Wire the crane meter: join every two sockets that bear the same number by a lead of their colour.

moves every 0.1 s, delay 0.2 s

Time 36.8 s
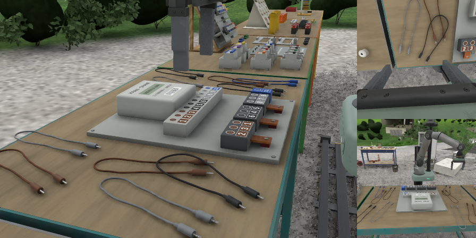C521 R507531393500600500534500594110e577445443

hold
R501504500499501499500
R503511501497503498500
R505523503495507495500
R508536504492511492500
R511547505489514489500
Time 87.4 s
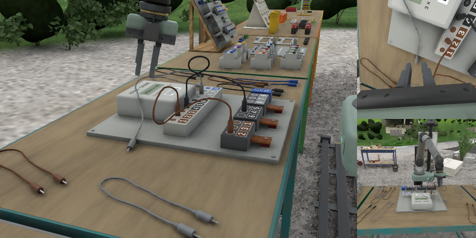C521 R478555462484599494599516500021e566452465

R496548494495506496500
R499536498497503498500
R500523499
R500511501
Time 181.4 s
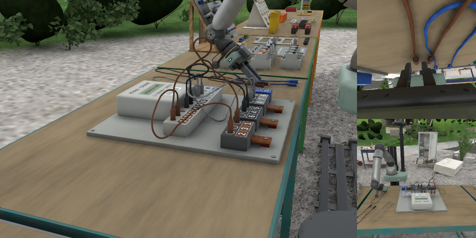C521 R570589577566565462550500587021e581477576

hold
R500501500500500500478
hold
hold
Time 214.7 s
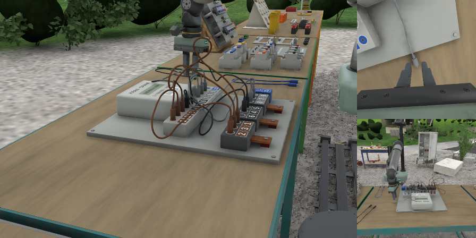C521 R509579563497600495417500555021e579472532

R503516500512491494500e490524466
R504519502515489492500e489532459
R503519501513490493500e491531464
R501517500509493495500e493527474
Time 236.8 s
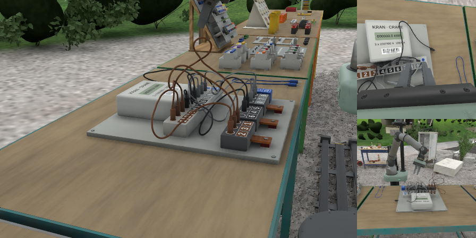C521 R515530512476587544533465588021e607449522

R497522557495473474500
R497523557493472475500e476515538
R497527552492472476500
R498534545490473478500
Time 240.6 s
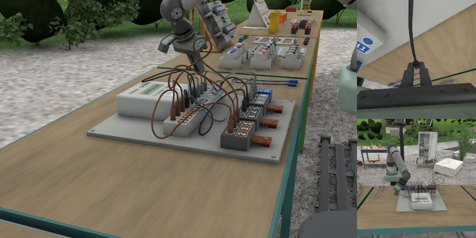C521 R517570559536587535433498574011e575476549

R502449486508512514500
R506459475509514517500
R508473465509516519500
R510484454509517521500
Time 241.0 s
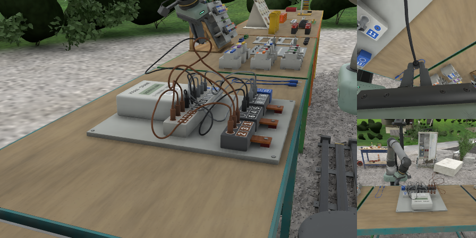C521 R517546556526589538445481582011e586462545

R512492447508518522500
R513497445506517522500
R513499446504517522500e520489479
R514499445503517523500
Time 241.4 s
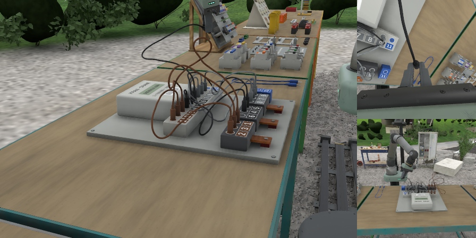C521 R522537537508589545477458588011e598453534

R514500442502517524500
R514500440500518525500
R514500442499518525500
R513500444498516524500
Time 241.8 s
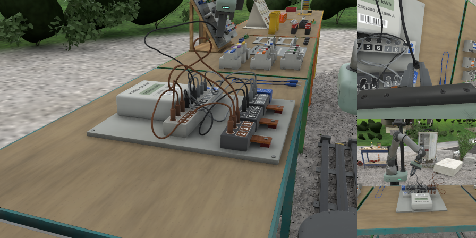C521 R529537512489586549516453587011e607449524

R513503447497515524500
R511512452496515524500
R510522457496514524500
R507533468496511520500
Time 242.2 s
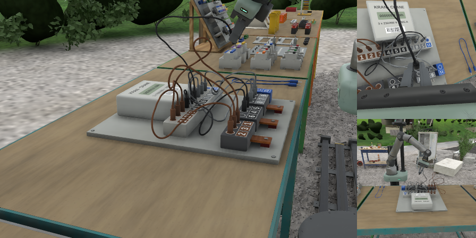C521 R536537488470580551553469579011e613449512

R504542480496508516500
R501550490496506511500
R501553496497504507500
R500544499
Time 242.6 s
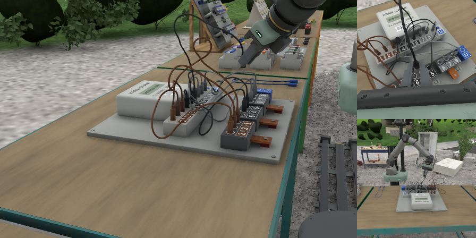C521 R539551473456572553572493569011e613456498

R500533500500501501500
R500520500
R500511500
hold
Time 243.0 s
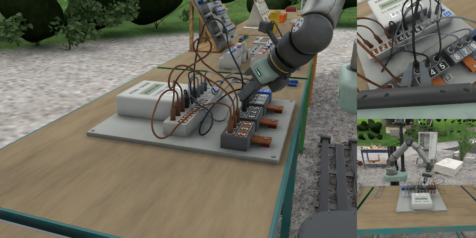C521 R539571472453571553575499567011e609465489

R500501500
hold
hold
hold
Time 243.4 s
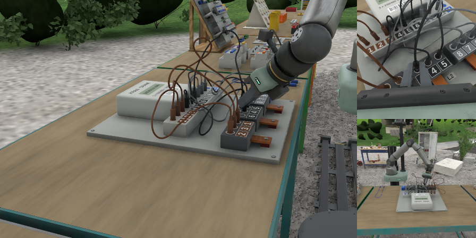C521 R539574472453571553575499566011e608467488

hold
hold
hold
hold
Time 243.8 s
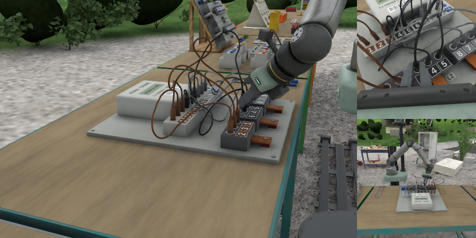C521 R539574472453571553575499566011e608467488

hold
hold
hold
R500502500498500500500
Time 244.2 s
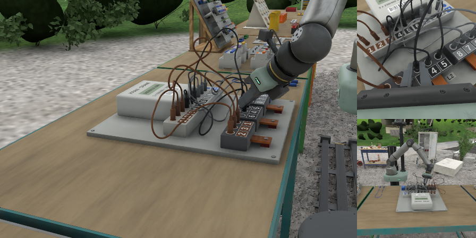C521 R539574472453571553575499566011e608467488

R500503500497500500500
R500505500498500499500
R500507500
R500509500
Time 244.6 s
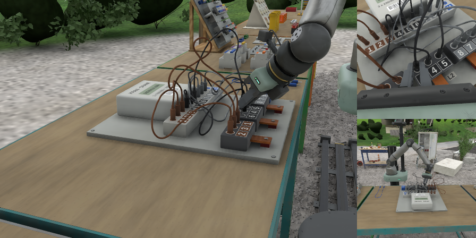C521 R539574472453572552575501566011e608466488

R500510500
R500511500
R500512500
R500510500
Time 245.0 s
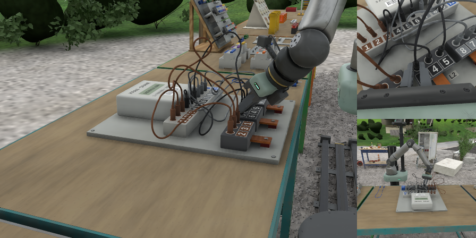C521 R539578472454572551575501566011e607468487

hold
R500504500
R500501500
R500500500
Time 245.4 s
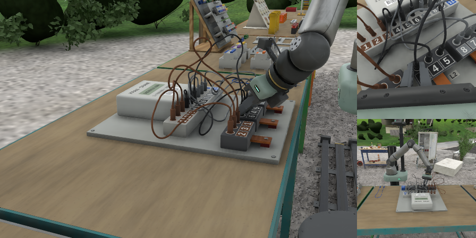C521 R539579472453572552575501566011e607469486

hold
hold
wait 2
R500500500500500500510
hold
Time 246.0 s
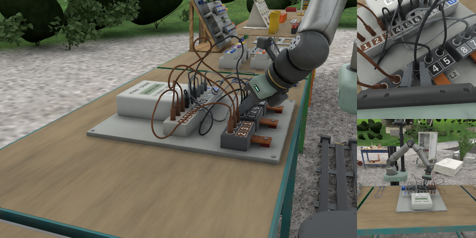C521 R539579472454572551575501566011e607469487

hold
hold
R501498499
R502495497
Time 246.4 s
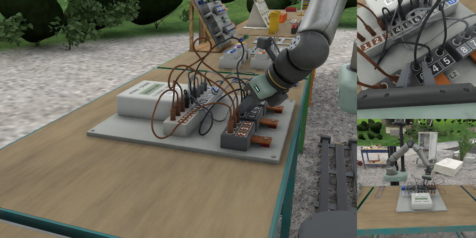C521 R539579472454572551575501566021e607469487

R504488495
R506478493
R507467493
R507458493500500499500e510480517
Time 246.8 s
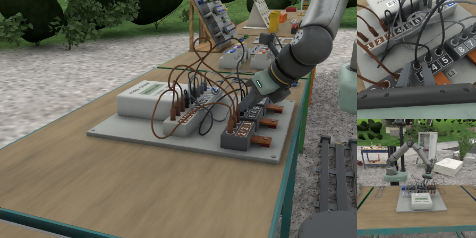C521 R540575470454572551575501566021e608467487

R507451496501500496500
R507447501502501494500
R510449510503501491500
R514457521504501488500
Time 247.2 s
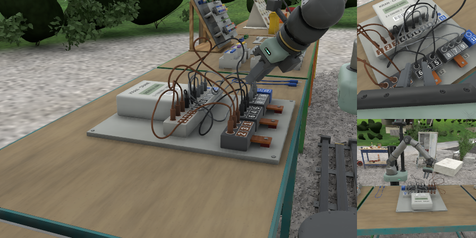C521 R544555468457574552575497566021e613459494

R518468534503501486500
R521481545503501485500
R523491552502501485500
R523497555501501485500
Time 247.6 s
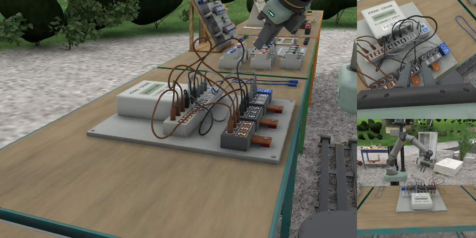C521 R550538480471578556573480565021e618450506

R523500555500501485500
R522501552499501485500
R522501551498501486500
R523501553497500486500
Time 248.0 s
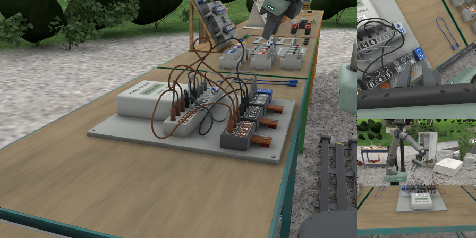C521 R559536501487581557568465564021e624442520

R523501555496500485500
R523500554495500486500
R523500554494500487500
R524500554492499487500
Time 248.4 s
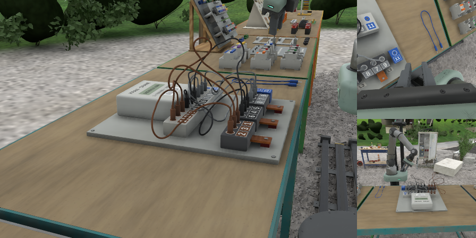C521 R570537528508585553558453567021e631438531

R522501553491499487500
R521500550492499489500
R521500549491499490500
R522500551490499490500
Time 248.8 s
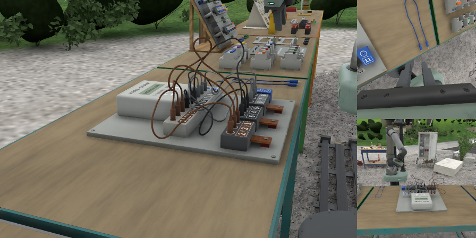C521 R579537552525587542548451573021e638436539

R522501552489499491500
R522503551488498492500
R520510548487498493500
R517520541487498494500
